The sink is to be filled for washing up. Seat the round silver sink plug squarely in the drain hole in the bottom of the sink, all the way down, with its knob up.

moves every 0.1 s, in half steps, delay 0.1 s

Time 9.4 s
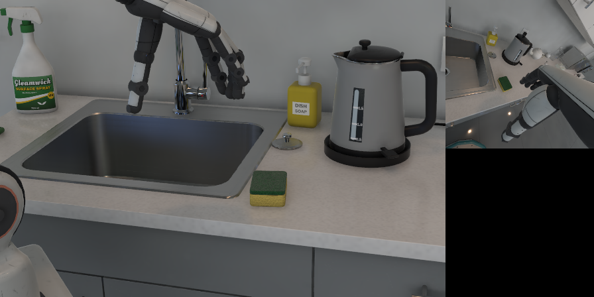C522 R481592537500600499588500547136t521485675i530648677m506649678r482650673l460647646e391523435

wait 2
Ri501500500m501500500r500485502l500497502
Ri503500500m502500500r501441491l502469509
Rm503500500r502416458l509424494
Ri503501500r503428424l511413455
Rr501466433l506444432
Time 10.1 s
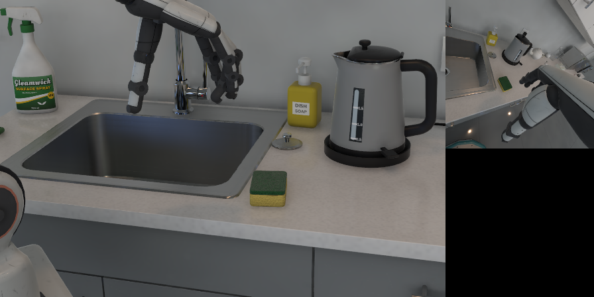C522 R481592537500600499588501547136t521485675i532648677m508649678r483591662l463611655e391523435

Rr501493463l502483451
Rr501500491l501500480
Ri500499500r501500497l501501493
R508506511t500506502i500494501m500494500
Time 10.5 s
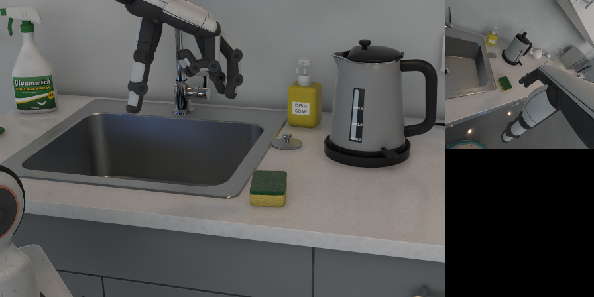C522 R481592537500600499588500547136t521484675i534648677m509649678r485557595l469554590e391523435

R516514532500502500500t500511502i500489501m500488500
R527522553500504500500t500511501i500492499m500488500
R532526562500506500500t500511500i500496498m500488500
R535530568502506500500t500509499i500495498m500488500
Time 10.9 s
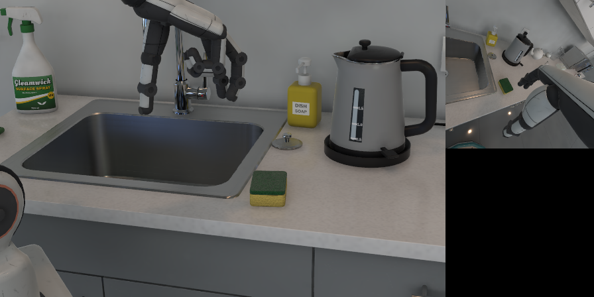C522 R484595543500600499589501546121t522494677i533635680m509639678r486557594l470555585e396519441

R535530568502506500500t500511500i500490500m500488500
R533530568502506498500t500512500i500488500m500488500
R533528568502504498500t500512500i500487500m500488500
R535528568504504497500t500511500i500488500m500488500
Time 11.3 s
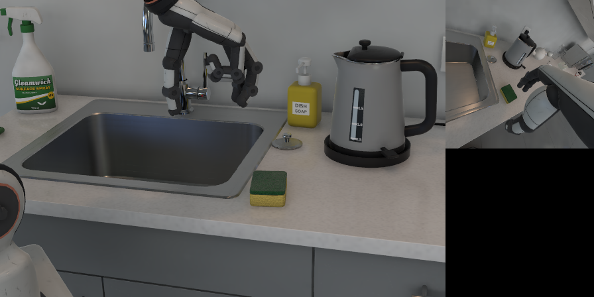C522 R492602558499600498591502542097t522507677i533625678m509624678r486557594l470555585e408515456

R537530568504506497500t500510500i500488500m500489500
R535528566502506498500t500510500i500495500m500495500
R535528568502506500500t500503500i500495500m500496500
R537528566504506499500t500502500
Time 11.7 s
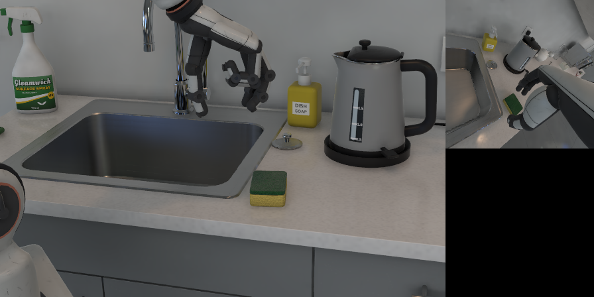C522 R500608573499600498592501538070t522520677i533611678m509611678r486557594l470555585e419514473

R537528566504506497500t500499500i500499500
R535526566t500505500i500498500m500497500r500501497l500501497
R533526566502504498500t500501500i500499500m500499500r500501500l500500499
R535526566504506497500t500505500i500497500m500498500r500500499l501500498
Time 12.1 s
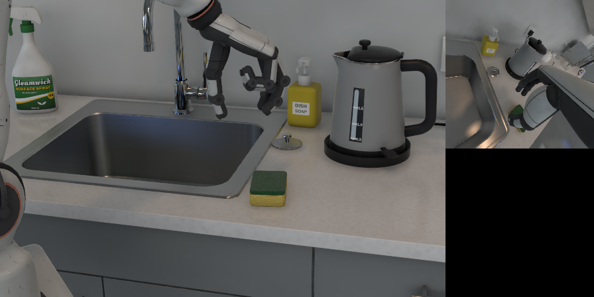C522 R508615589499600499594501535066t522522677i533610678m508609678r486557593l470555585e428518489

R535526568504506497500t499500500i501500500m500502500r500500502l501500501
R535526566502506498500i500501500
R535526566502506498500t500499500i500501500
R535526566504506497500
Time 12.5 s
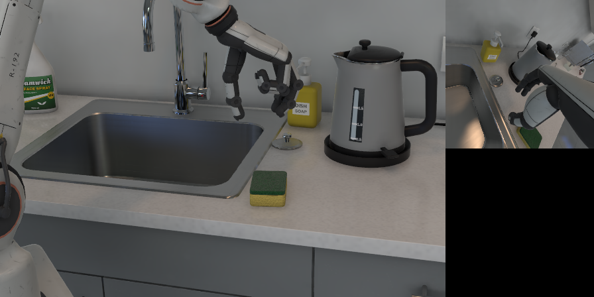C522 R516622604499600499595501530063t521525677i534608678m508609678r486557593l470555584e437526504

R535526566504506497500
R533526566
R533526568502504500500
R530522559502506500500
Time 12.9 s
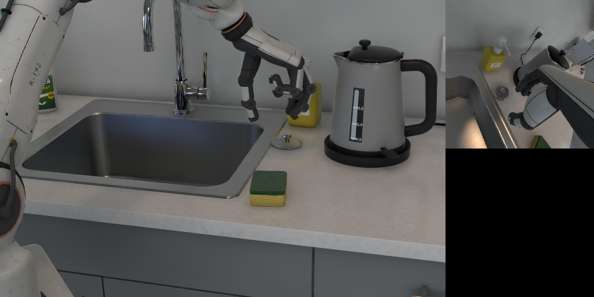C522 R524629619499600499596501526063t521524677i534609678m508609678r486557594l470556584e444538518

R526518547504504497500
R516510530504502497500
R506502511
hold
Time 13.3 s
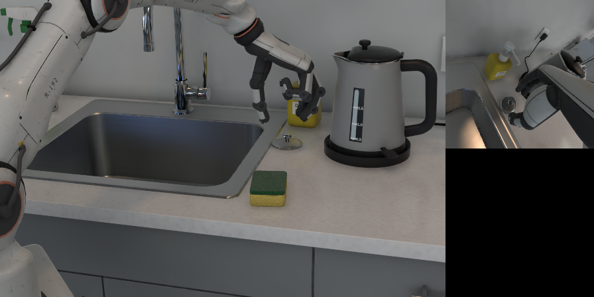C522 R529634630499600499597501523063t521524677i534609678m508609678r486557594l470556584e449550528

R499494496
hold
hold
hold
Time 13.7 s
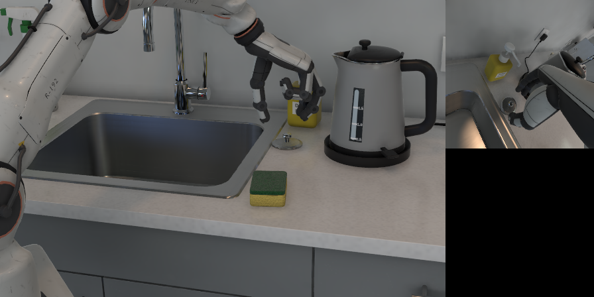C522 R529633630500600500597500523063t521524677i534609678m508609678r486557594l470556584e449550528

R501494496
hold
R499494496
hold
hold
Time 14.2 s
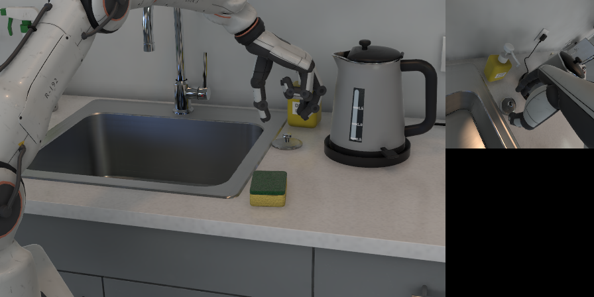C522 R530633630500600500597500523063t521524677i534609678m508609678r486557594l470556584e449549528

R506520499500508500500t500503500i500497500m500497500
R512542500500516500500t500509500i500491500m500491500
R508554501500518500500t500512500i500488500m500488500
R504546499500518498500t500512500i500488500m500488500
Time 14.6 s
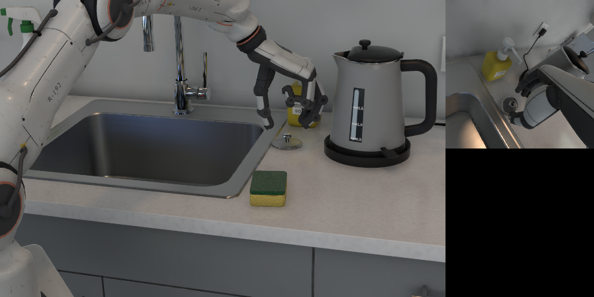C522 R531639630499600500599501516053t521529677i534603678m508604678r486557594l470556584e450553530

R500536498500514498500t500500499i500499500m500499500
R500524498500510500500t500503499i500498499m500498499r500500498l500500499
R499512496t500501500i500497500m500497500r500499500l500500501
hold
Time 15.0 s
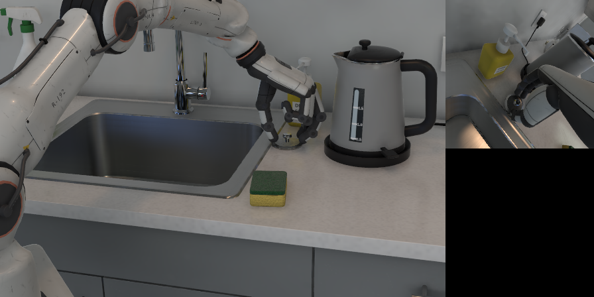C522 R532646631500600500600500506041t521535676i534597678m508598677r486557593l470556584e451559534

Rt500498500r500500501l500500501
Rt500502500i500499500m500500499
Rt500506499i500498499m500499499r500501498l501500497
Rr500500496l501500496
Rr500500496
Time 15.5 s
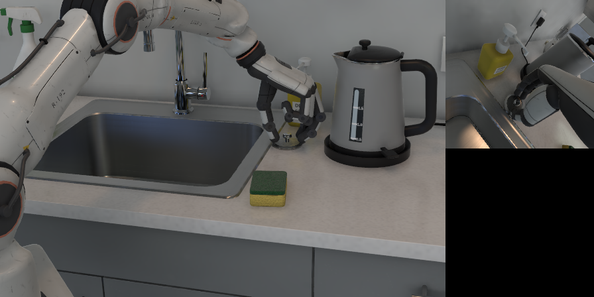C522 R532646631500600500600500506037t521537677i534595678m508595677r486557593l470556584e451559534

Rr500501497l500501497
Ri499497499r500501498
hold
hold
Rr500500499
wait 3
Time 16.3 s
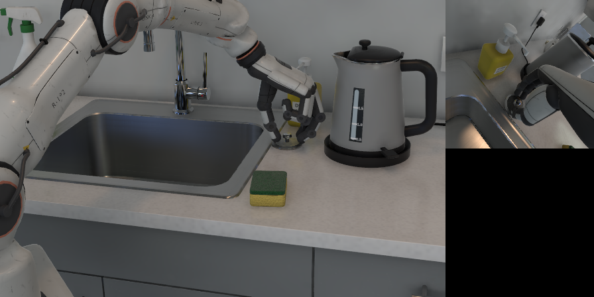C522 R532646631500600500600500506033t521541676i534595678m508594677r486558588l470557579e451559534

hold
Rl501500499
Rr499501498
Rl500501498
Rr500501498
Rr500501498l500501498
hold
Rl501499500
Rr500500501l501499501
Rr500500502l501499502
hold
Rr500500501
hold
hold
Rr500500501
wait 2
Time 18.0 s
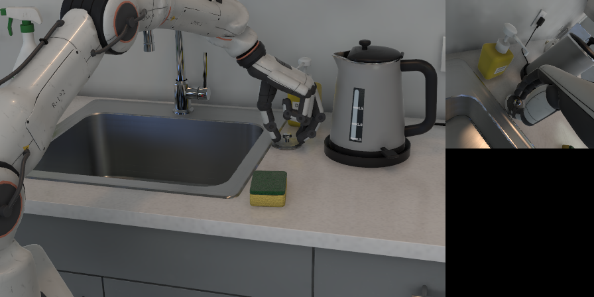C522 R532646631500600500600500506033t521541676i534595678m508594677r486559588l470557579e451559534

hold
Rr500500499
Rl500500499
Rr499500498
Rl500501498
Rr500501498
hold
Rl501500500
Rr500499501l501499501
Rr500499502l501499502
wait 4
Rr499500501
hold
hold
hold
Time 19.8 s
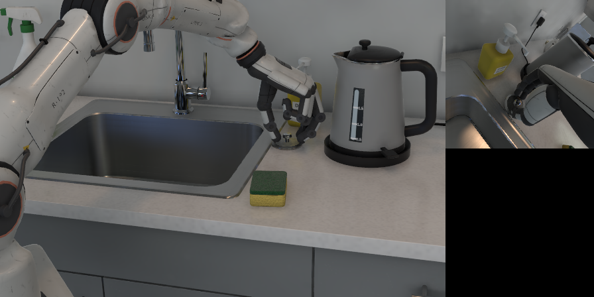C522 R532646631500600500600500506033t521541676i534595678m508594677r486558587l469557579e451559534

Rr500500499
Rl500500499
Rr500500498
Rr500501498l501501498
Rr500501498l501501498
hold
Rr500500501l501500500
Rl501499502
hold
Rr500500501
Rl500500501
Rr500499501
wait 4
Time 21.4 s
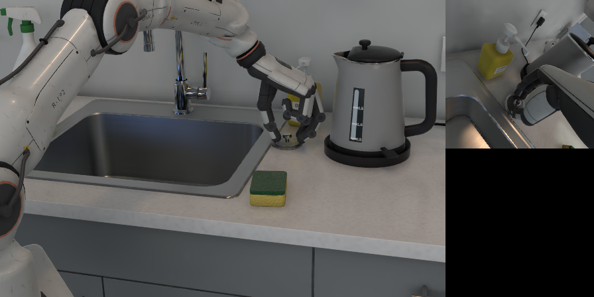C522 R532646631500600500600500506033t521541676i534595678m508594677r486559587l470557578e451559534

hold
hold
Rr500501499l501500499
Rr500501498
Rl501501498
Rr500501498l500501498
hold
Rr499500500l501500500
Rr499499501l501499501
Rr500499502l501499502
hold
hold
Rr500500501
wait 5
Rr500500499
Rr500500498l500501499
Rl500501498
Rr499501498
hold
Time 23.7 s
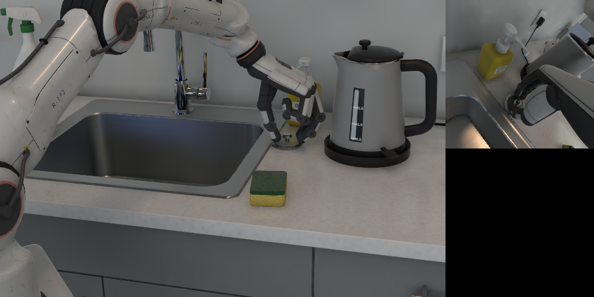C522 R532646631500600500600500506033t521541676i534595678m508594677r486558586l469557577e451559534

Rl501500500
Rr500500501l501499501
Rr500499502l501499502
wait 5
Rr500500501
hold
hold
R497496496
R497490496
R496488499t500503500i500496500m500498500
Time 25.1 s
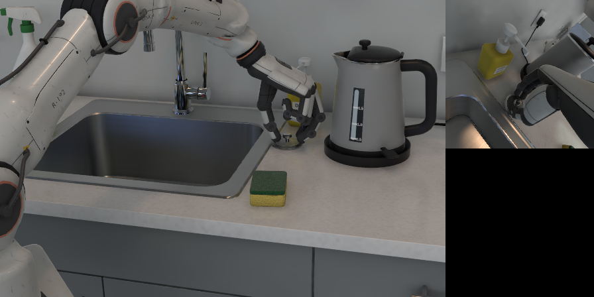C522 R532646630500600500600500506032t522541676i533594678m508594677r486558588l470557579e451559534

R494492501t500504499i500497500m500497499r500500499
R494496501t500499501i501501501m500499501r500499506l500499506
Rt500501500i500501500m500499500l500499505
Rt500507498i500497499m500497499r500500501l501500501
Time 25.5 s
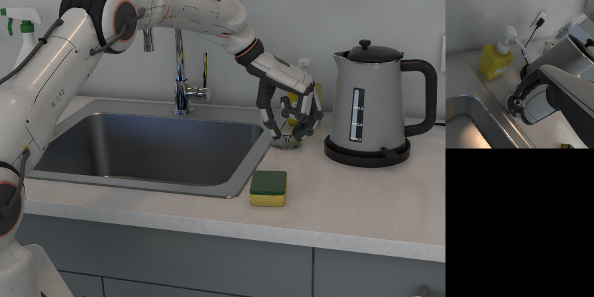C522 R531645631500600500600500506026t522544675i533591678m508592677r486558588l470556580e450559534

Rt500498500i500500501m501500500r500500502l501500501
Ri500501501
Rm500502501
Rt500501501i500495500m500497501l500500501
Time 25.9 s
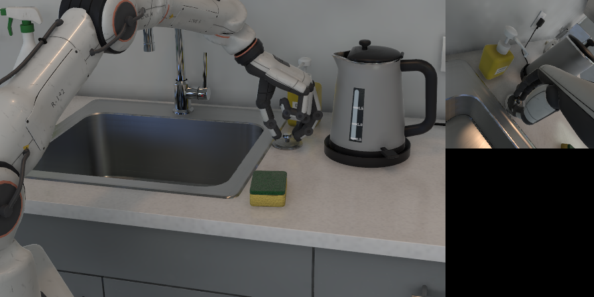C522 R531645631500600500600500506027t522543676i534591678m509592677r486557593l470556584e450559534

R499500496i500493500m500496501
R497502494t500504500m500495500
Rt500504500i500493499m500494499
Rt500504500i500493499m500494499
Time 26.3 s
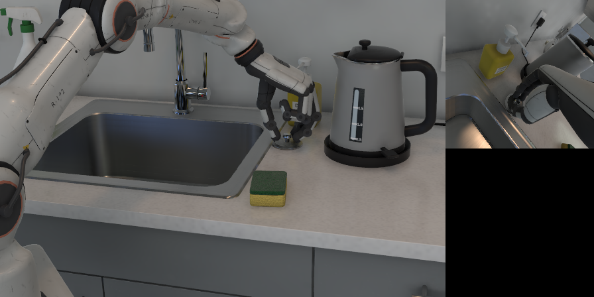C522 R531645631500600500600500506021t522544676i534586679m509588678r486557594l470555585e450559534

Ri500499500m500495500
Rt500504500m500501500
Rt500501500i500499500m500499500
Rt500508498i499494498m500496498r500500497l500500498
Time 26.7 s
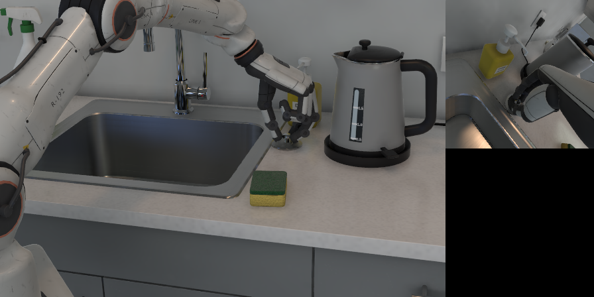C522 R531645631500600500600500506015t522548677i534583678m509584678r486557594l470555585e450559534

Rt500509497i499493498m499494498r500500496l501500496
Rt501510497i499494498m499494497r500500496l501501496
Rt501511496i499494498m499493497r500500496l501501496
Rt501512496i499494498m500493497r500500496l501501496
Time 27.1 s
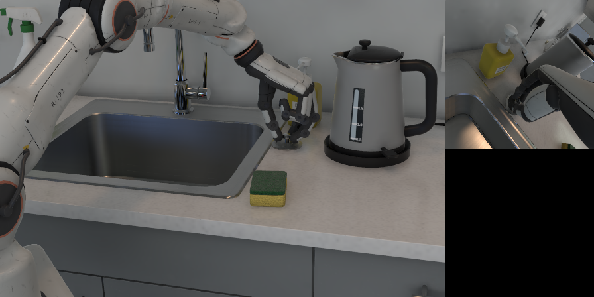C522 R531646631500600500600500506011t522549676i534580678m509583678r486557590l470556581e450559534

Rr500500496
Ri499493498m500493497r500501496l500501497
Rt501512496r500501496l500501497
Rt501513496i498493498m500492497r500501496l500501497
